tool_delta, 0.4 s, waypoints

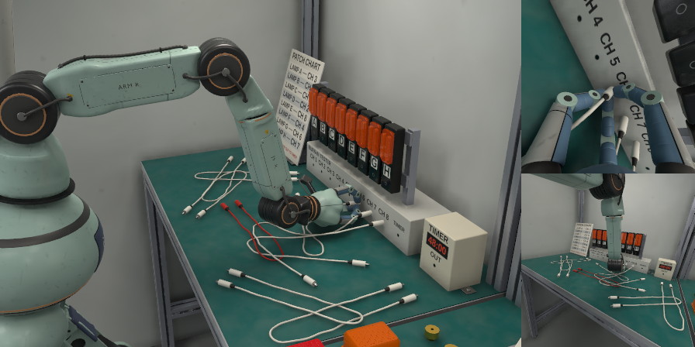R 225 651 1282, 77 28 57, 63 -48 -61, 3, tips 0 -10 144, 15 7 144, -2 0 143. Base. Camera 681, -1 40 92, 100 2 0

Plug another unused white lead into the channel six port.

R499497501501499500514t500518489i471486480m525487477
